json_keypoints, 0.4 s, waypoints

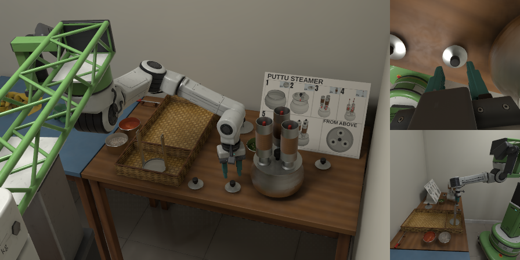R 577 -363 82, 0 0 -100, 28 -96 0, 42. Base. Camera -739 -492 1249, 80 15 -59, 13 -99 -8
{"arm": {"points": [576.8, -363.3, 202.5, 568.1, -333.7, 82.4, 585.6, -392.9, 82.5]}, "base": [0.0, 0.0, 0.000]}

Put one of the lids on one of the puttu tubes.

{"arm": {"points": [575.2, -362.8, 172.7, 566.5, -333.4, 52.7, 584.0, -392.5, 52.8]}, "base": [-0.1, 0.0, 0.000]}
